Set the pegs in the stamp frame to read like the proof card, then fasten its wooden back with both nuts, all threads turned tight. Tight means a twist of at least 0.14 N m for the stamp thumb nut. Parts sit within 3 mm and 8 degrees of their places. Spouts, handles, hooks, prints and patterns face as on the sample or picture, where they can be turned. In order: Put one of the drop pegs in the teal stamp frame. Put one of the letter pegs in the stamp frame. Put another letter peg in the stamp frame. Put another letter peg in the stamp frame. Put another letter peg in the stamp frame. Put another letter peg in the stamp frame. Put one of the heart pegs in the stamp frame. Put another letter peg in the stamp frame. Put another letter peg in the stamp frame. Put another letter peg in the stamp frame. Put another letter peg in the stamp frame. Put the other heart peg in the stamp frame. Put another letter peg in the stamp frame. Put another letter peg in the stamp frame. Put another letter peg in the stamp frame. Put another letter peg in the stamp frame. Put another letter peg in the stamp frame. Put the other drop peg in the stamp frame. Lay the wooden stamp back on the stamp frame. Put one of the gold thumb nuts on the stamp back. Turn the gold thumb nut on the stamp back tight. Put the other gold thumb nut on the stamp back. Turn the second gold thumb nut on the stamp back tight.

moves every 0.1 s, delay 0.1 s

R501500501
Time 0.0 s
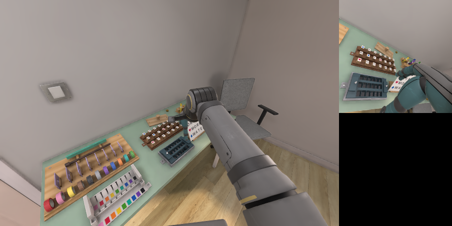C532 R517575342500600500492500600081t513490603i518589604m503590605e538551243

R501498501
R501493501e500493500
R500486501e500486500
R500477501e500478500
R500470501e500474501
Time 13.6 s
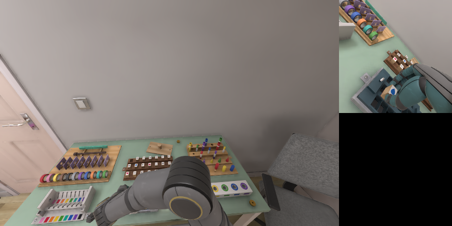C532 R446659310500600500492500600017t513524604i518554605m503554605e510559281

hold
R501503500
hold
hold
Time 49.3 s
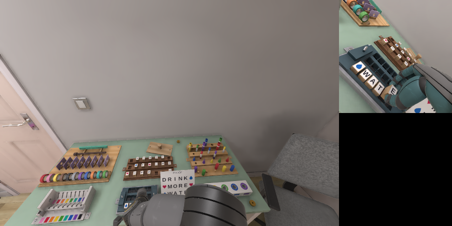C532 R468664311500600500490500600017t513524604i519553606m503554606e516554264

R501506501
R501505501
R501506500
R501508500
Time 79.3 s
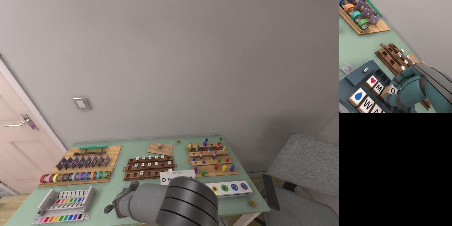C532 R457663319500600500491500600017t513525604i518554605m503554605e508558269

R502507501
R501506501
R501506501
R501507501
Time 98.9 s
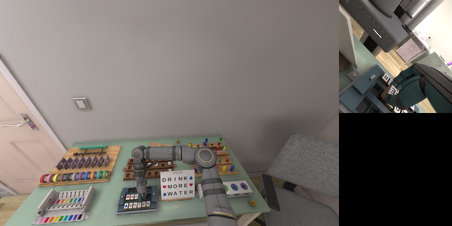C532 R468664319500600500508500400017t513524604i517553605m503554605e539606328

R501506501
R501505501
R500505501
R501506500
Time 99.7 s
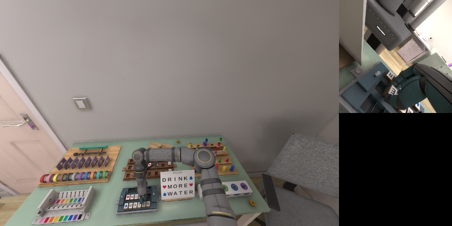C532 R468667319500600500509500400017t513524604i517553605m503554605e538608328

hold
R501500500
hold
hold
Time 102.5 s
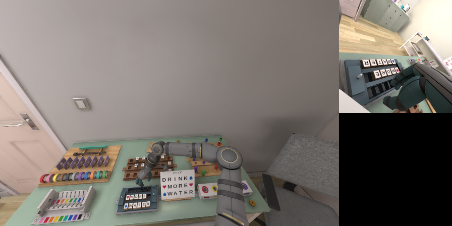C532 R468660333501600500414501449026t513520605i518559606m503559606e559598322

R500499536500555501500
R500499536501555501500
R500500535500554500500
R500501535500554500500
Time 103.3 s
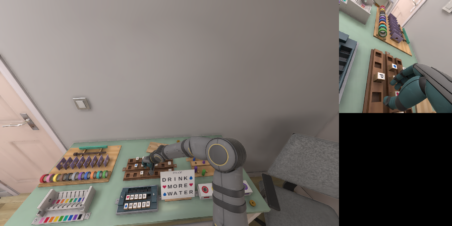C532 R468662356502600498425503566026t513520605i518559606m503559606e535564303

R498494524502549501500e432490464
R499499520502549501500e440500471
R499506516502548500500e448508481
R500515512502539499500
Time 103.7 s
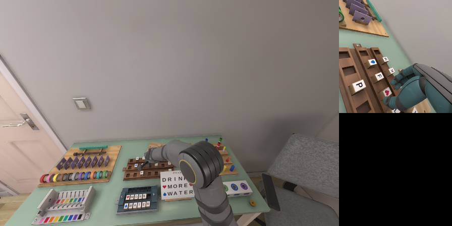C532 R467661362499600498463502593026t513520605i518559606m503559606e520562295

R500522508502527499500
R501523504
R501519501501506499500
R501512500
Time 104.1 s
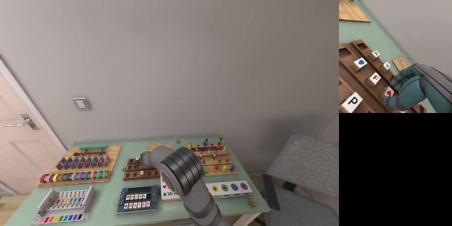C532 R467668364500600500492500600026t513520605i518559606m503559606e507567293

hold
hold
hold
hold
Rt500503500i500495500m500497500
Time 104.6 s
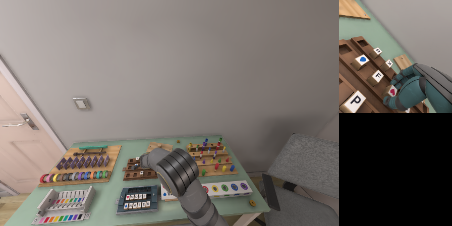C532 R467669364500600500492500600026t513520605i518559606m503559606e506568293

Rt500505500i500493500m500494500
Rt500505500i500493500
Rt500502500i500495500m500494500
Rt500504499i499495499m500499499
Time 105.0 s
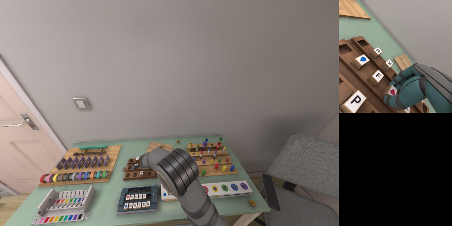C532 R467669364500600500492500600019t513522605i518554606m503555606e506568293

Rt501511497i499491497m500497498
Rt502519494i499488495m500495497
Rt502520494i499487495m500494498
R501499500t502520493i499486495
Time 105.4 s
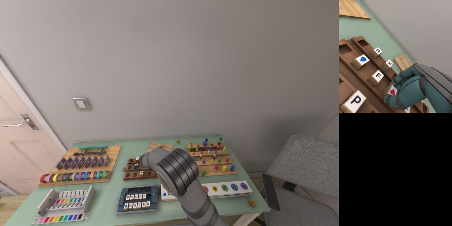C532 R467669364500600500492500600017t513523604i518553606m503554605e506568293

R501494500
R501487500
R501477500500497500500t501519494m501494498
R501471499500491500500
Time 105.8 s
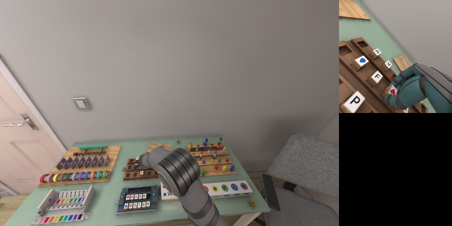C532 R467666364500600500492500600017t513524604i517553606m503554605e507566293

R500475496500479500500
R500483492500467500500
R501492488499458500500
R501496484499454500500
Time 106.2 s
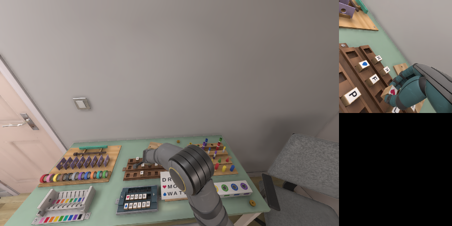C532 R467660362501600500469500595017t513524604i517553606m504554605e513562292

R501498481500452501500
R500499477500452501500e571512535
R500498473500450502500e579525539
R500496470500449502500e582540541
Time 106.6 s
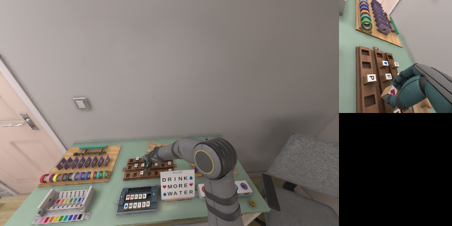C532 R467661356502600499426502568017t512524604i517553606m504554605e530562300

R501495468500447502500e580554539
R502493468500446503500e570563535
R503494467500446502500e553565530
R504496467499445502500e535561525
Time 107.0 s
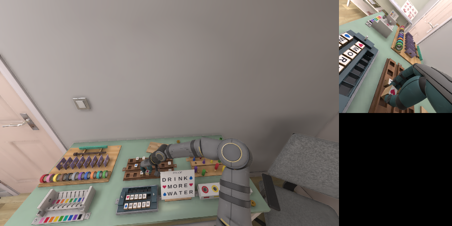C532 R467660345501600500402501517017t512524604i517553606m504554605e554575312

R506498466499445501500e518553521
R507499466499445501500e506546518
R508499465499446500500e495538517
R508500465499446500500
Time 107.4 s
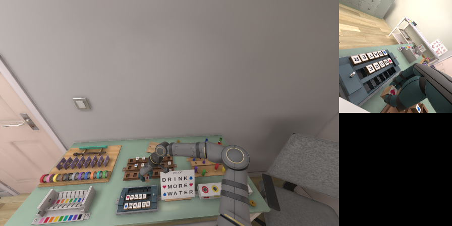C532 R469660335500600501409500459017t512524604i517553606m504554605e562593319

R508500468499446500500
R508500471499446500500
R508500475499446500500
R507500479500446500500
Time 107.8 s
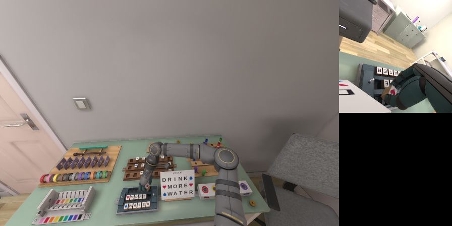C532 R471660325500600500446500416017t512524604i517553606m504554605e557601323

R506501484500450500500
R504502489500457500500e469508507
R503505493500469500500
R502508496
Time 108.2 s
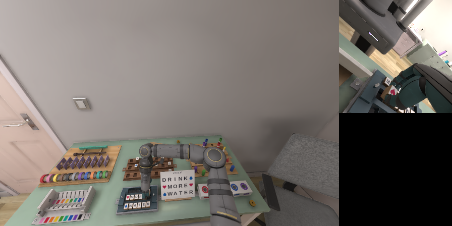C532 R473661320500600500501500400017t512524604i517553606m504554605e546605327

R501508498500492499500
hold
hold
hold
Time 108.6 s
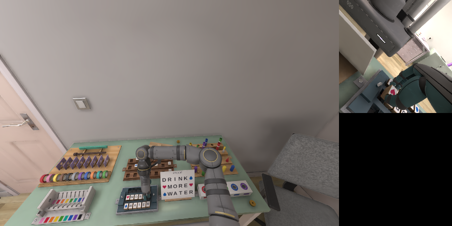C532 R473663319500600500508500400017t512524604i517553606m504554605e543606327

R501500500
hold
R501500500
R501503500
R501506499500501501500
R501507499
R501507499
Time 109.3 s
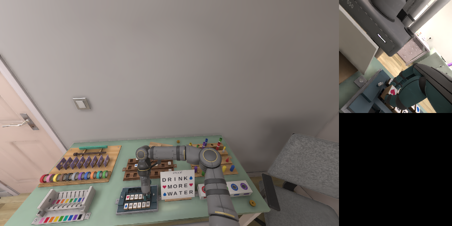C532 R473664319500600500507500400017t512524604i517553606m504554605e544606327

R501506500500500500500
R501506500
R500506500
R500506500
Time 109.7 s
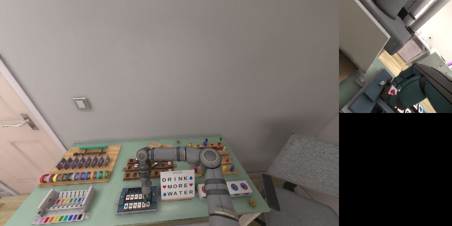C532 R474666319500600500507500400017t512524604i517553606m504554605e544607327

R500505500
R501504500
hold
hold
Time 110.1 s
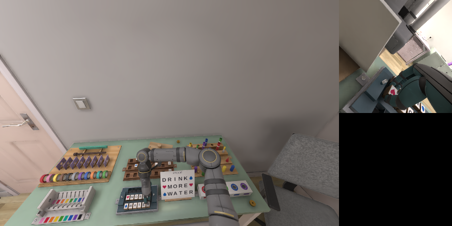C532 R473668319500600500507500400017t513524604i517553606m504554605e544608327

hold
hold
Rt501511497i500492498m500497499
Rt500501500i500499500m500499500
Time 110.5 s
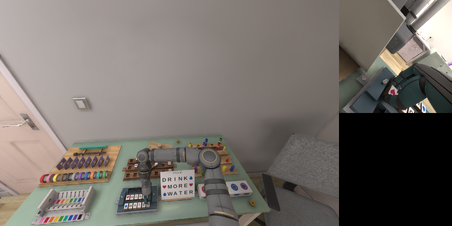C532 R474668319500600500507500400017t512523604i517553606m504553605e544608327

Rt500499500i500501500m500501500
Rt500499500i500502500m500502500
Rt500499500i500502500m500503500
Rt500498500i500503500m500504500
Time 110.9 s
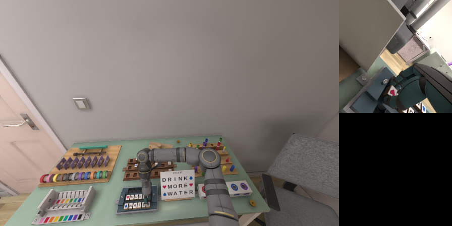C532 R474668319500600500507500400021t513521605i517555606m504554605e544608327

Rt500496499i500504499m500506500
Rm500506500
Rt500499500m500506501
Rm500506501
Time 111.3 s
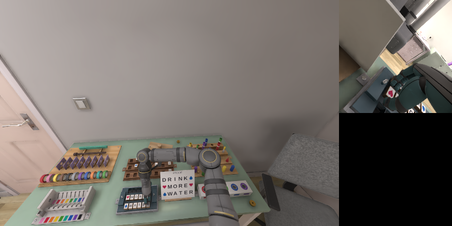C532 R474668319500600500507500400027t512518604i517558605m504557604e544608327

R500498500i499501501m500506502
R501492499m500507502
R500484503
R500475510
R500473524t500501500i501501500m500500501
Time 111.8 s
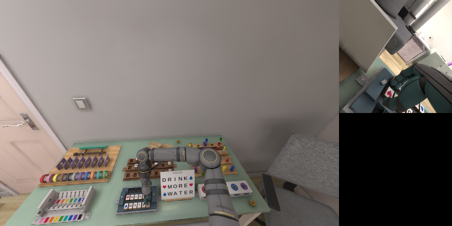C532 R474665319500600500507500400030t512518605i516559606m504563606e544606327

R502479541m500496500e491497500
R509488556i501500499m500496499e489502501
R520495565m500497499e491507502
R533498565
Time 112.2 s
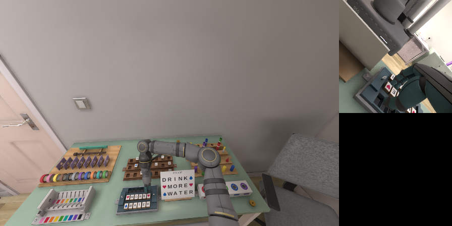C532 R474659329500600500507500400028t513519605i517559606m504560606e542605327

R548500558e509496499
R557504546e520492497
R561509533e527486494
R555517521e526491495
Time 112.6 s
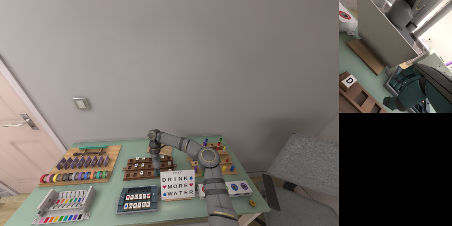C532 R488659349500600499507500400027t513519605i518559605m504559605e545604327

R541524511e521498496
R526526505e514505498
R513523502
R505516500
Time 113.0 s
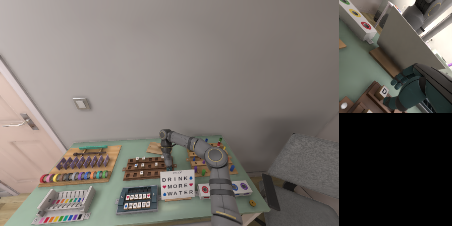C532 R500665353500600500507500400027t513519605i518559605m504559605e550604326

R502509500
hold
hold
hold
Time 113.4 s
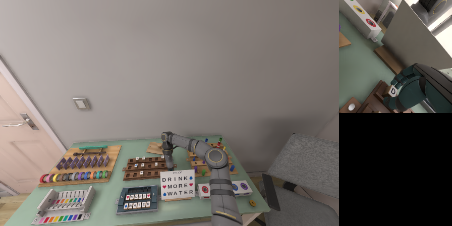C532 R502669354500600500507500400027t513519605i518559605m504559605e551605326

Rt500503500i500499500m500497500
Rt500505500i500496500m500495500
Rt500505500m500495500
Rt500505500i500496500m500494500
Rt500500499i500496501m500499500
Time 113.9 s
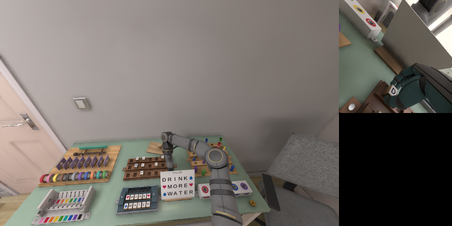C532 R502669354500600500507500400020t513523605i518556605m504555606e551605326

Rt500503499i500499500m500498499
Rt501511497i500495498m500497498
Rt502518495i500492497m500494498
Rt502520493i500489496m500493497
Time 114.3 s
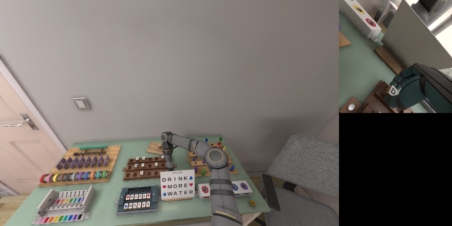C532 R502669354500600500507500400019t513523604i518555605m504554605e551605326

Rt501519494e502507501
Re504512501
R501499500e505514501
R501494500
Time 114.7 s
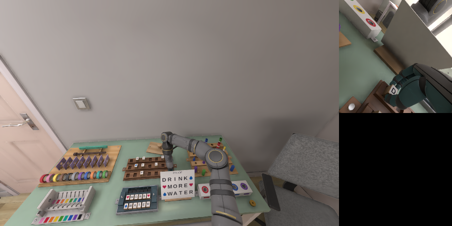C532 R502670354500600500507500400017t513525604i518554605m504554605e551607326

R500487500
R499478500500503500500e500485498
R497471499500508500500e501477496
R493474498500521500500e508479494
